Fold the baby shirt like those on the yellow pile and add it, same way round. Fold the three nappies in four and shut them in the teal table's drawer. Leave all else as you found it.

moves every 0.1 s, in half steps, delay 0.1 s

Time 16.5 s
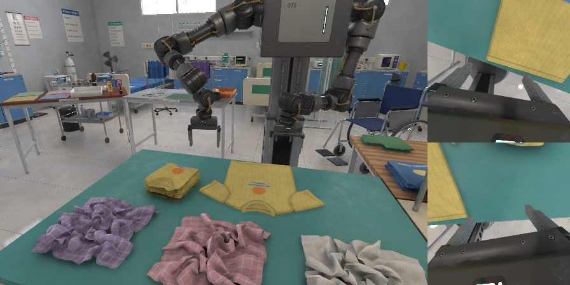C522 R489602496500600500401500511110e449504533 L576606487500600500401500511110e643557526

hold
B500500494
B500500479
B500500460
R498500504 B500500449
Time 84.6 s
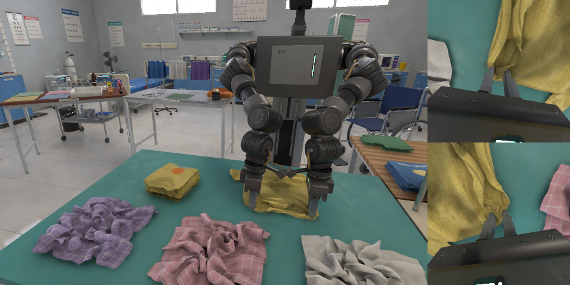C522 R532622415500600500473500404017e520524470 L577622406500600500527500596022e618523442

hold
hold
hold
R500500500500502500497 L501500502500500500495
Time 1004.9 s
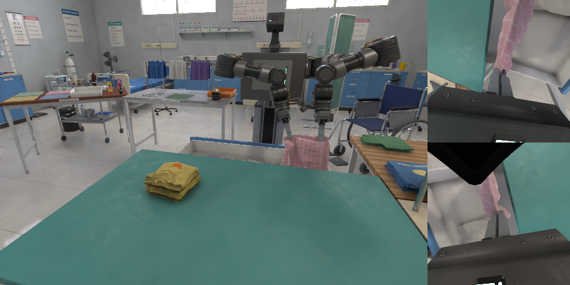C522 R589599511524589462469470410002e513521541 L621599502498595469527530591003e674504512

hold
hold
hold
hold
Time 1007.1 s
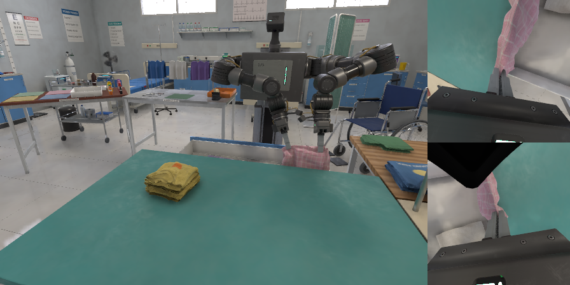C522 R584607496524586455469463412002e510528541 L615607487497593462526537589003e670512509

R497516492496502501500 L497516491
R497516492496500501500 L499516492494500502500
R498518494496500499500e500506500 L498518494
R499518496e500508500 L499518498
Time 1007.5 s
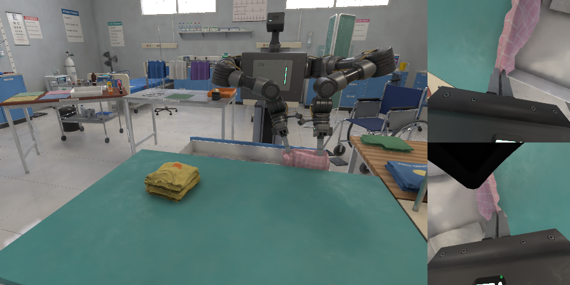C522 R583610494523585453468461414002e511530541 L615610485496591460526540588003e670515509

R501518504498500501500 L501518504
R504516511 L503516509
R504516520 L504518520
R507518527501502502500 L507518527
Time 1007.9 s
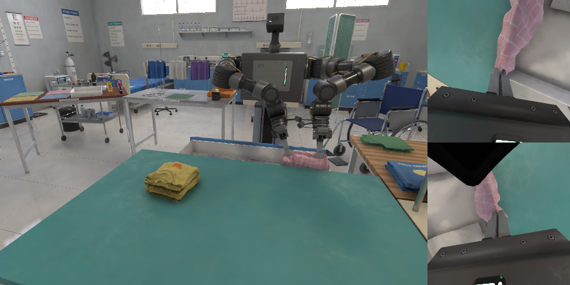C522 R584613495523585452468460414002e511532541 L615613486495591460526540588003e670517508

R509520533501502504500 L510518535e495506497
R511520539 L511518539
R512520540501500504500 L512520540
R510524541501500504500 L512524540
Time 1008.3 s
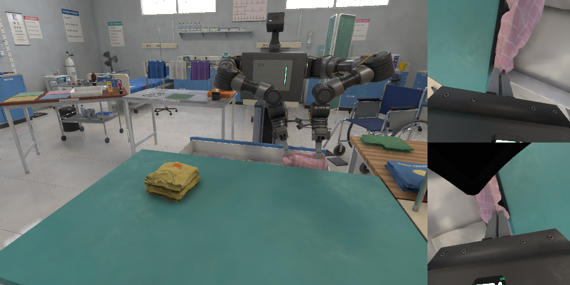C522 R585617501521586453468460414002e513534541 L617617493495591459526540588003e669519508

R511524539501500504500 L511526539
R512528540 L511530539
R512532540503500503500 L512532540504500499500
R510536543505500503500 L512534542
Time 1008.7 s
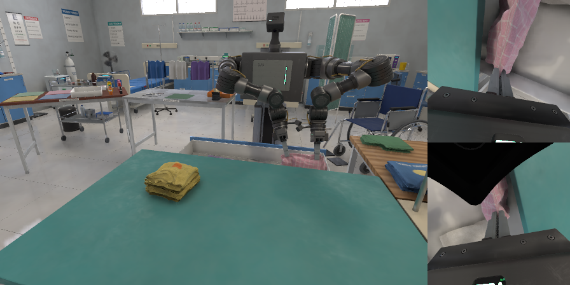C522 R588622509519586453469460414002e516537541 L619622500495591459526540588003e669523507

R511538545508500504500e526522502 L513536546506500500500
R513538546508500504500e526524502 L513538546506500500500
R513538544509500503500e524522502 L513538544508500499500
R513538544509500501500e520526504 L512538542508500499500
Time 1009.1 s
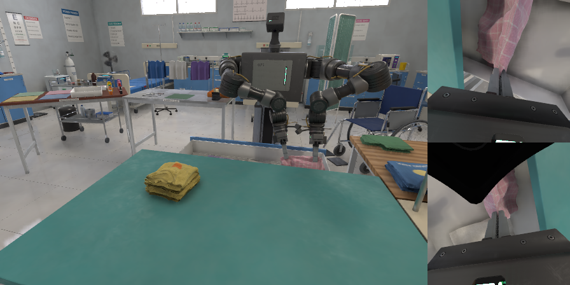C522 R590629517517589457470463412002e520542541 L621629508496593463526537589003e668529507

R510538541509500501500 L510538541508500499500
R512538540509500501500 L510538541508500499500e515554508
R512538540509500503500 L512538540508500499500e517550507
R511538539509500503500 L513540540508500499500e516548509
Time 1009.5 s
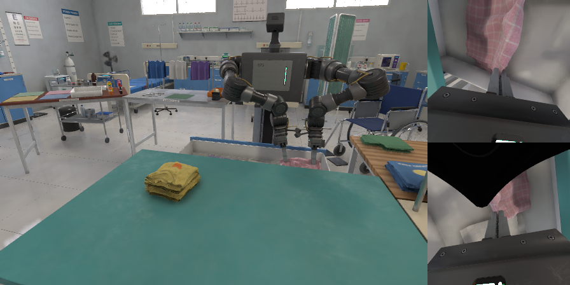C522 R592636525516591463470468410002e524547542 L623636516496595468526532591003e669536508

R511538539509500503500 L511538539508500499500
R510536535511500501500 L510536537510500499500
R510534535511500501500 L509534533510500499500
R508532531511498501500 L508530531510500499500
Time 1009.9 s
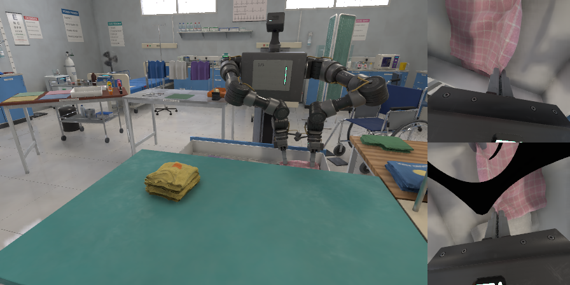C522 R594643532515594469471474408002e527552543 L625643523497596474526526593003e671544509

R508528529511498501500 L508528529512500498500
R506526525512498498500 L507524527514500497500
R506524523514500497500 L506524525513500496500
R506524523516500497500 L506522523513500496500
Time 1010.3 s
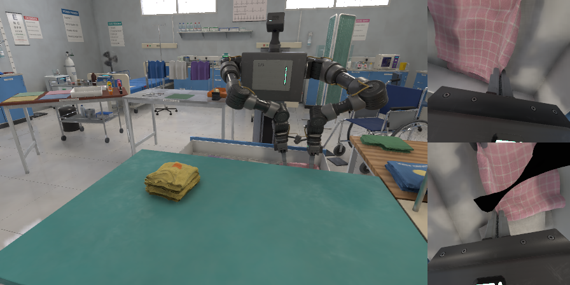C522 R595648537516596476472481406002e529557545 L627648528498598481527519595003e672549510

R505520521514498497500 L505520521513500496500
R504518520514498497500 L506518519514500497500
R503514514510498499500 L504514513512500498500
R503508508508500497500 L503510508508500497500
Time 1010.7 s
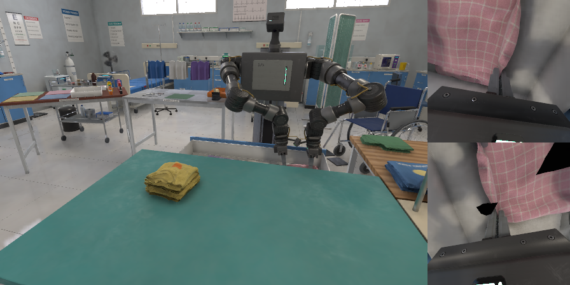C522 R596652541517597485472490404002e528560546 L628652532501599490527510596003e673551511

R502504506504500499500 L499504504
L499502503502500499500
hold
hold
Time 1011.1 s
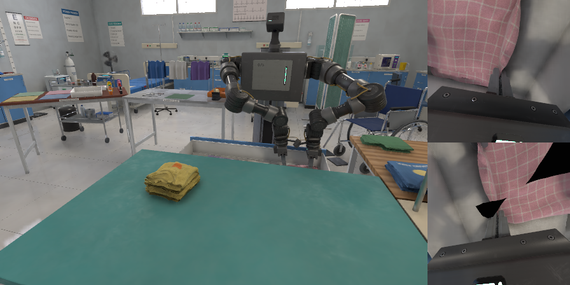C522 R596653541518598487472492404002e528561546 L628653533502600492527507596003e673552511

hold
R500500500500500500510 L500498500500500500505
R500500500500500500505
R500500500500500500511 L500498500500500500511
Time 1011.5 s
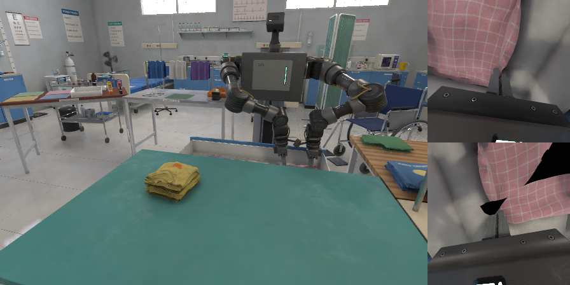C522 R597653541518598487472492404002e528561546 L628653533501600493527507596004e673552511

R500498500
hold
hold
hold
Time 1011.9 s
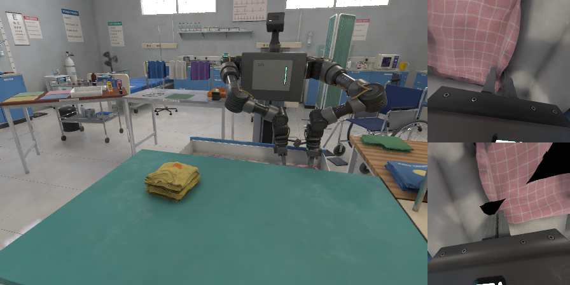C522 R597653541518598487472492404004e528561546 L628653533501600493527507596014e673552511

hold
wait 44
R500500500502500499506 L501498502500500500506
R501498502504500499500 L501498502502500499500
R501498504505500496510 L501498504506500498510
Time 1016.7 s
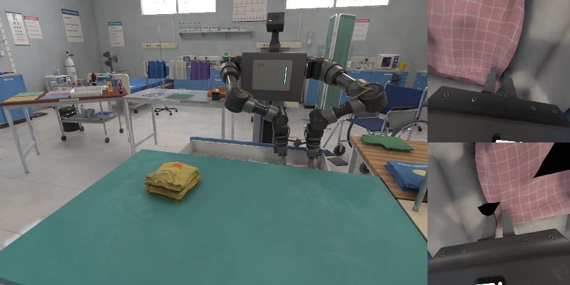C522 R597653541518598488472493404013e528561546 L628653533501600493527507596019e673552511

R501498504509498495500 L501498504509500497500
R500500506511498494500 L500498506511500496500
R501500510513498494500 L501498510513500496500
R503500516515498493500e485498499 L503500514517500494500
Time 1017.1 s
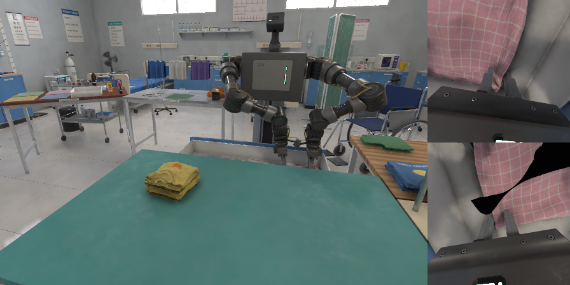C522 R597653542521598493473499404023e526561546 L628652534503600499527500596024e673551511

R504500520518498492500 L506500519520500496500
R505500521520498491500 L507502521520500496500e495494497
R506502523520498491500 L508502525520500496500
R506502523518498492500 L506500523519500494500
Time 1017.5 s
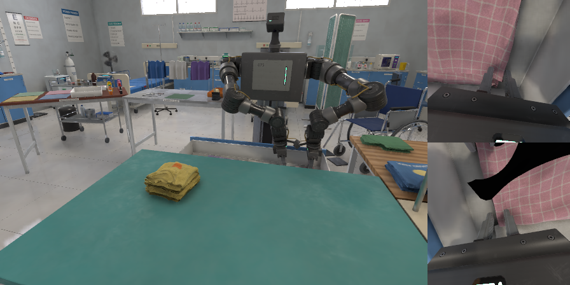C522 R598653546526596505475512404023e523562546 L629653537506599511527488596024e672550511

R504500520515498493500 L505500521517500494500
R505498515511498494500 L503498516511500496500
R503496509 L503498509
R501490504501500497500 L501490504
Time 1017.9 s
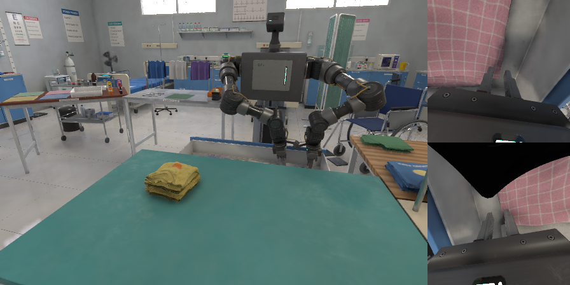C522 R599653549530594514476521405023e521564547 L630653541509598520526478594024e671550510

R500482500 L500480500
R499472496497500499503 L499470496
R499462496497500499500 L499462496
R498456494 L498458494498500501503
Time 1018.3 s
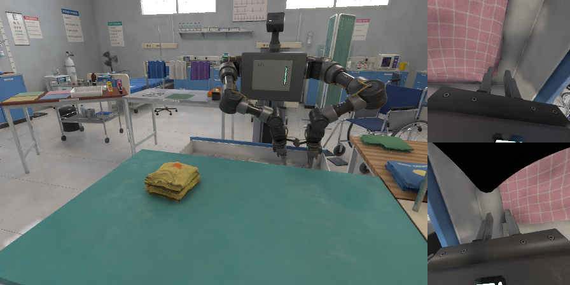C522 R599649549531594513477521405026e520563547 L630649541509598520526478594024e671548510

R496454495497502499500 L498454494496500501500
R491448492496502501500 L499448490495500504500
R480440490493500504500 L501440483493500504500
R470430485490500508503 L502432474492500507500
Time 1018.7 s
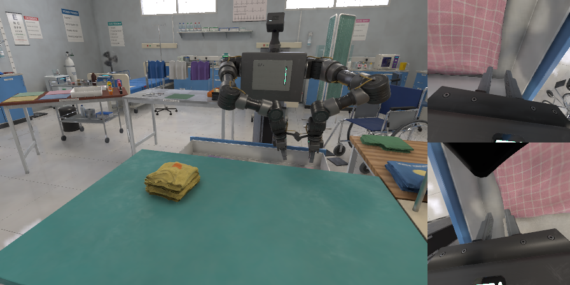C522 R598640548531594511476519405026e518558545 L630640539508598518527481594027e673542509

R458424482489500510500e480426484 L504426467489498510500
R449422479489502512500 L504424461487498511503
R442424479487502513500e485448492 L507426458487500511500e545432514
R439434481489502510500e463432496 L508434455488500508500
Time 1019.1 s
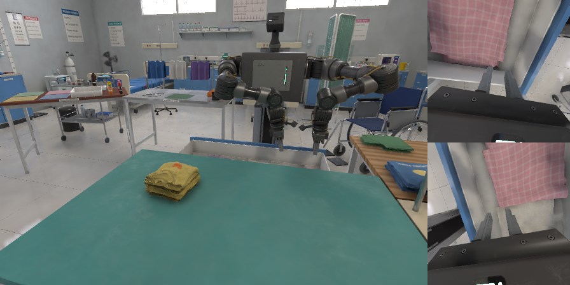C522 R590626545525597504474510404029e514545542 L631626533502599510527490596027e680531511

R435444482487500506500 L510442454490500508500
R427456483489500504500 L514450453491500503500
R420466487491502503500 L520458447491500503500
R403470488491502503500 L528462440492500501500
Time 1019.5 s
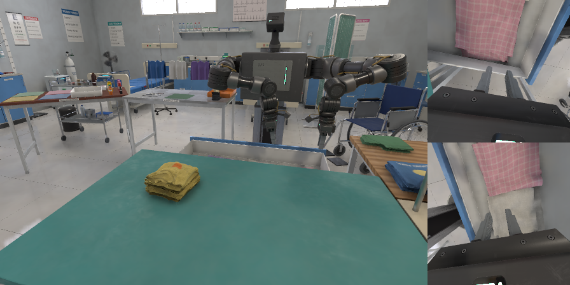C522 R577616541521598496473501404029e506534542 L633615524498600503527498596030e688521514

R389472489490502501500 L535466433492500501503
R381472492490500501500 L540468430491500499500
R377476493490500501500 L543470428491500499500
R380478494492500501500 L545472432493500498500
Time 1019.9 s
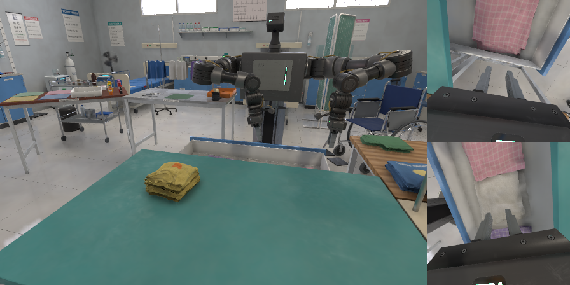C522 R557610539520597489472495404029e487529548 L639609512497600498527503596033e696517518

R389482495491502499500e391484566 L544476437493500498500
R406486496e411488562 L537482447
R426492500496500499500e432490550 L528488459496500499500e515488512
R453496499 L518492473e506492506
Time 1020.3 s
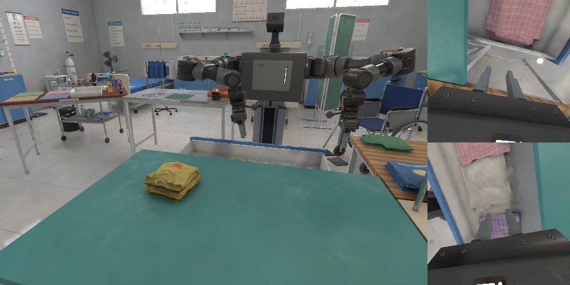C522 R537607538520597484472490405029e466526559 L647605501498600495527506596033e702515522

R477496499498500501500
L503500497
hold
L500500500
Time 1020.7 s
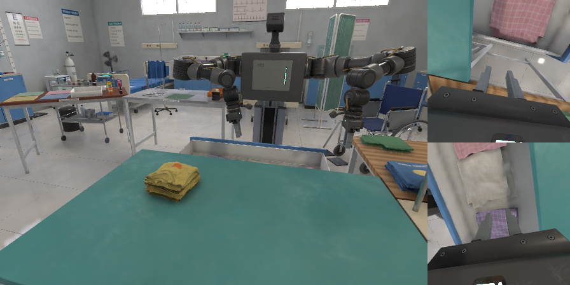C522 R532607538520596483472489405029e461525564 L649604498498600494527507596033e703514523

hold
R500490500e500492500 L500490500e497490499
R500474500e500474500 L500474500e499474498
R500454500e500456500 L500454500e499454498
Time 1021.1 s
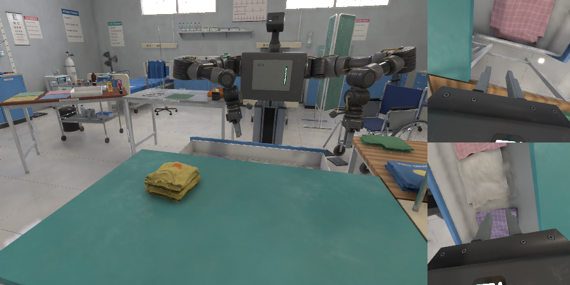C522 R532606538520596483472489405029e461525564 L649603498498600494527507596033e703514523

R500444500e500446500 L501446502e500446500
R501444502e500446500 L501444502e500444500
R500452500e500450500 L500452500e500452500
R500470500 L500468500e497468499
